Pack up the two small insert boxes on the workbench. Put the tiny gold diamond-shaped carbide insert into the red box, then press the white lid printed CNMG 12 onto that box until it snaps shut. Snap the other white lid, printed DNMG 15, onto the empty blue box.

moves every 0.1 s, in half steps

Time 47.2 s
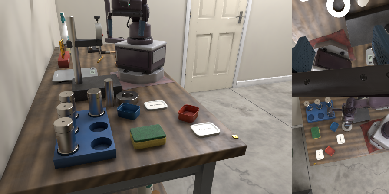C525 R484538440495600492403494479094e494451507

R500500500500500500460
R515510487494496497460
R541524470482492494460
R564536456473486491467
R577544445467482489500
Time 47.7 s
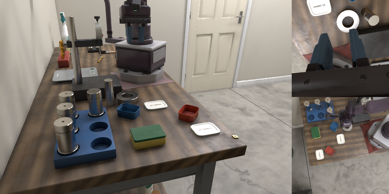C525 R494544432501597478404495472029e494451504

R584548439465482487500
R588548440465482485500
R588546440467484485500
R586546442471488485500
R586546442473492488500
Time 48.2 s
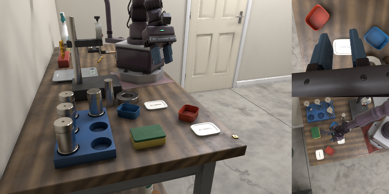C525 R518557416518586452408497460029e496457488

R586546442477496488500
R588546442481500488500
R586546442485506491500
R584546441489512493500
R583548443490516495500
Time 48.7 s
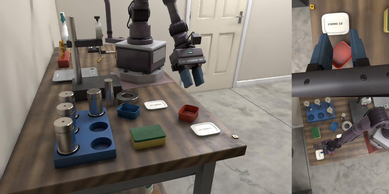C525 R541570399522576439406499465029e506471469

R581548443494518497500
R579548443496520498500e602572483
R581548443494518497500e590580486
R581552445492514497500e572588482
R575552453490508497500e539588473
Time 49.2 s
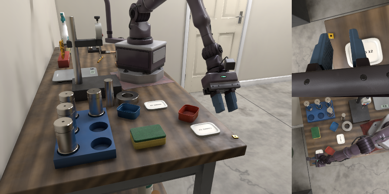C525 R563584384513572432402499480029e531491463

R560550461488504497500e509582467
R537534471490502497500e496558474
R517514488494500497500
hold
hold
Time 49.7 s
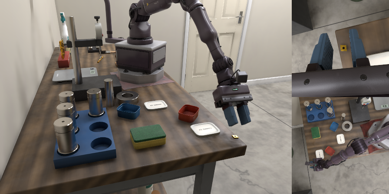C525 R569590380513568428402500481029e532504458

R500502498
R502520496e495520489
R504538496500502500500e489536483
R502542498e486540481
R500536500e484534482
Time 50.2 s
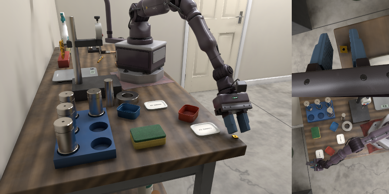C525 R570598380513568428402500482029e530510455

R498524500e485522487
R500512500e491514491
R500506500
hold
hold
R500500500500500498470
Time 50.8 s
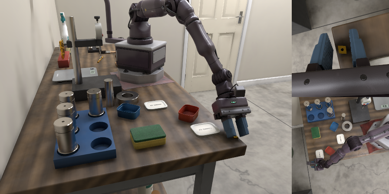C525 R570600379513568428402500482029e528513453

hold
R500500500500500500500
hold
hold
hold
R500472500e484480497
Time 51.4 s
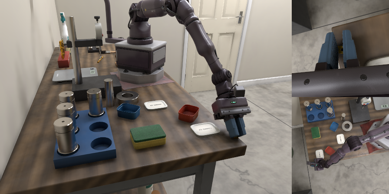C525 R570600380513568428402500482012e528513453

R498442502500502500500e476456498
R483430514500510500500
R465438531500522500500
R447462547500534500500
R432488560502542502500
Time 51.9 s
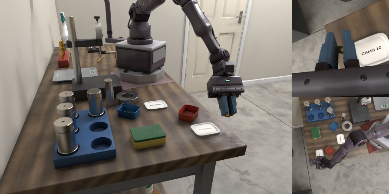C525 R561585388499568427400501501012e523498456

R426500568502546502500
R425502570500548500500
R425506570500548500500
R428510566500546502500
R441522555500538502500
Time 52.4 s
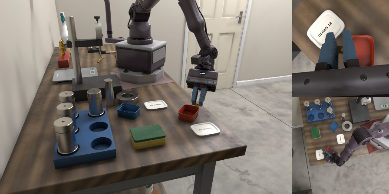C525 R541587406469568433409500542012e522490459

R456528542500528500500
R476520524500516500500
R491508507
hold
hold
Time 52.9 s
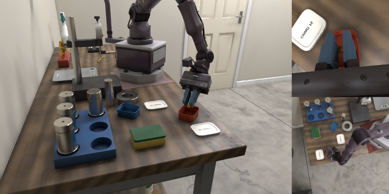C525 R537590410463568437414500551012e522492458

R502518500502500500500
R502534500
R502536500
R500530500
R500522500
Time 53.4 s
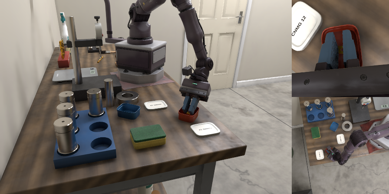C525 R537598410463568437414500551012e524498456

R500514500500500500514
R500508500500500500504
hold
hold
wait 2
R500470500e499472512
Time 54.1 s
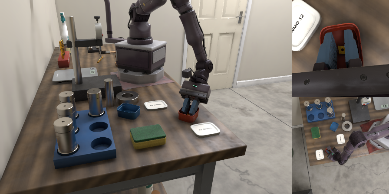C525 R537599410463568437414500551016e524499456

R500442496502498500540
R510438483504484498540
R517448469506468497540
R522468460511458495540
R524488456512454495533
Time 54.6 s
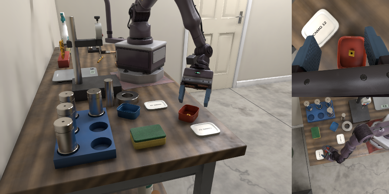C525 R540586404478572435405500532081e518487459

R526500454510454497500
R526504456510454499500
R524510458512452499500
R522516458512454499500
R519520464510460501500
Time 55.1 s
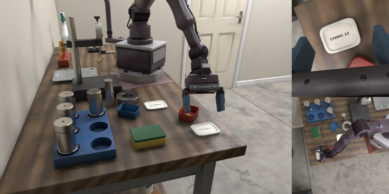C525 R547588392507580440401500488094e512490456

R516522473508468501500
R511514485504482500500
hold
hold
hold
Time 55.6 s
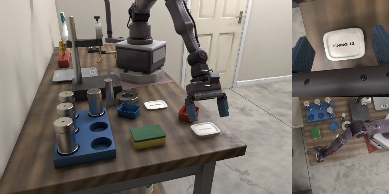C525 R550591388515582445404500473094e513493454

R498520498
R498540498
R500542500
R500534500
R500524500
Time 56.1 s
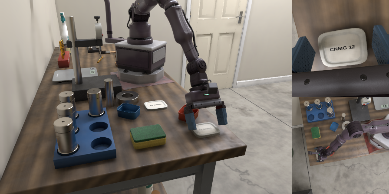C525 R549599388515582445404500473094e512500451

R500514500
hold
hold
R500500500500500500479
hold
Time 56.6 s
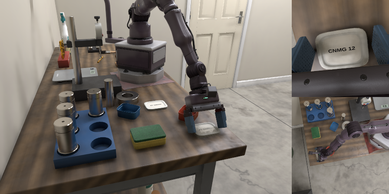C525 R549601388515582445404500473089e512502450

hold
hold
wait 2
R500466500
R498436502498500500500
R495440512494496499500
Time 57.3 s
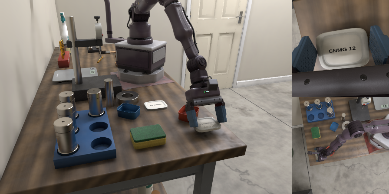C525 R549594388515582444404500473086e512496453

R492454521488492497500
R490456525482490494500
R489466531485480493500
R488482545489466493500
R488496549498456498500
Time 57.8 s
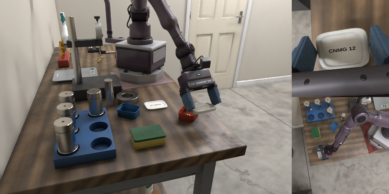C525 R546584397529573438410500457086e494489453

R492506541509452507500
R493514535515450511500
R489520535515450513500
R487524537511454511500
R489526537506460505500
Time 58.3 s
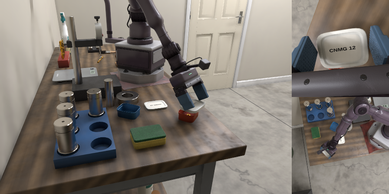C525 R543588407545582464438500422085e486488454

R491522529502472500500
R497510514500486500500
hold
hold
hold
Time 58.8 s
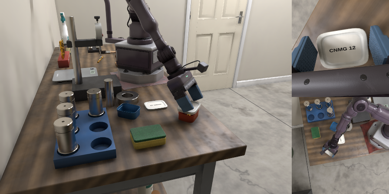C525 R542591411549582471449500414085e482491453

R500506498500502500500
R500510498
R500514500
R500514500
R500514500
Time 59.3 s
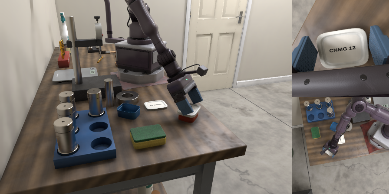C525 R542594411549582470448500414085e482494452

R500512500
R500516500
R500520500
hold
hold
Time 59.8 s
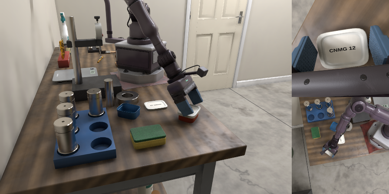C525 R543594411549582470449500414085e482494452

R498504500
R498490502
R500488500
hold
hold
hold
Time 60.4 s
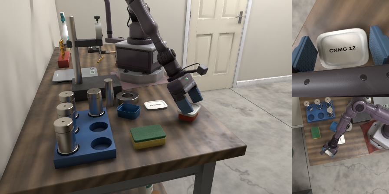C525 R542593411549582471448500414085e482493453

R500506500
R500512500500500500514
R500510500
hold
hold
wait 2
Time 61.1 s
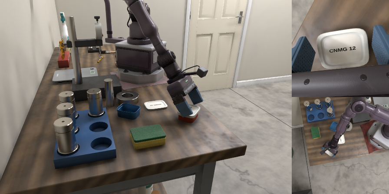C525 R542594411549582470448500414094e482495452

R496472502502508502500
R489448505504518504500
R481458510505532509500
R472478516509544511500
R468490517513550511500
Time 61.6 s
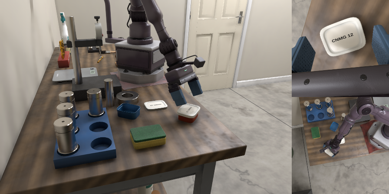C525 R538586413537586464430500428094e491481459

R468494517513552511500
R466496519513552511500
R462496523511550507500
R451498530504544502500
R438502537494534499500e451488504
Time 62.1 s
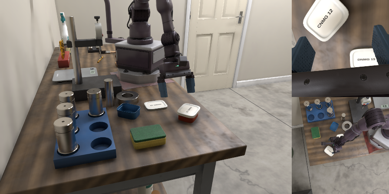C525 R528585419513591461405500468094e506473467

R445508535484510497500e407504488
R459510526476488494500
R468510521475482492500
R464520525479498492500
R459528526486512495500
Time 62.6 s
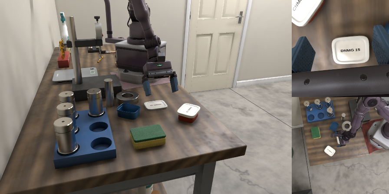C525 R515588427518581445405500469094e480479462

R474520518
hold
R498502500
hold
R500504500
R500522500500502500500
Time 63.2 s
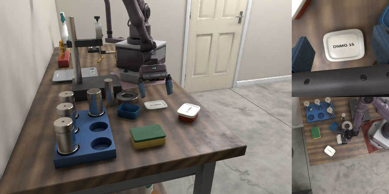C525 R512591429516580442404500473094e476482461

R498540500
R498544500
R500536500
R500522500
R500512500
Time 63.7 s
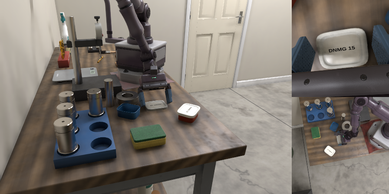C525 R512600429516580442404500473094e474492455

R500506500
hold
hold
R500500500500500500479
hold
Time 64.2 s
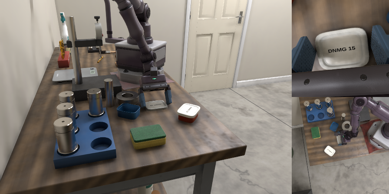C525 R512601429516580442404500473085e474493454

hold
hold
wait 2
R500468500
R496438498500502500500
R479430488500514500500e512424545
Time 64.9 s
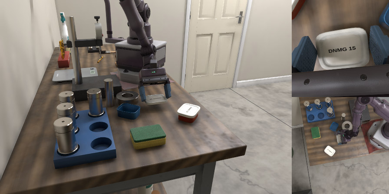C525 R511592429515580442403500475086e475486458

R458438474500530500500e514432545
R441462463500542500500e509460529
R432488458500548500500e505488509
R426504457500550500500e504502496
R427510459500550500500
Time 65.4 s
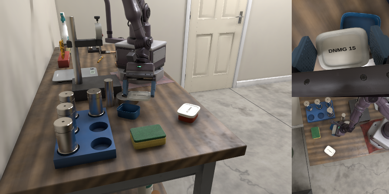C525 R493586418490580441402500517086e477477464

R439520464500544502500
R450526471500534502500
R471518485500520500500
hold
R500500500
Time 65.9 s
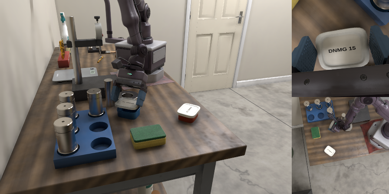C525 R484590414477580445407500538086e477481461

R500500500
R500502500
R500510500
R502518500
R502520500
R500518500
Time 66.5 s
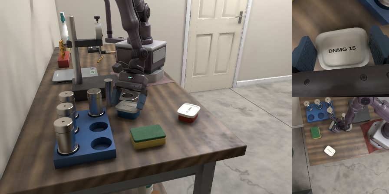C525 R485594414477580445407500538086e476484459

R500514500
R500512500
R500514500
R500520500
hold
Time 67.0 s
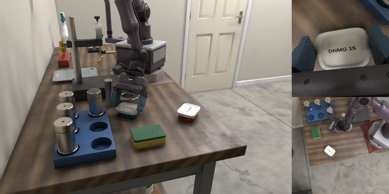C525 R484596413477580444407500538086e476486458

R500514500
R500500500
R500488500
R500486500
hold
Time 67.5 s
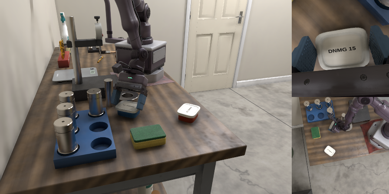C525 R485594413477580445407500538086e476485459

hold
hold
R500506500
R500514500500500500514
hold
hold
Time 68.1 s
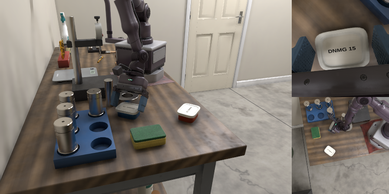C525 R485596414477580445407500538094e475486458

hold
R500500500
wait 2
R500472502
R503442508
R508426519
R512422527
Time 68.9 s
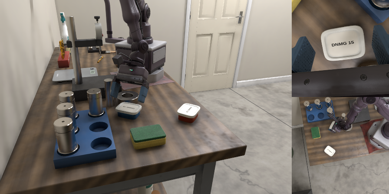C525 R485585416477580444407500538094e478477464

R512430527
R510446523
R505472512
R502492504
hold
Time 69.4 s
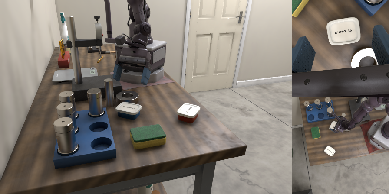C525 R487573420477580444407500538094e482466475

hold
hold
hold
hold
hold
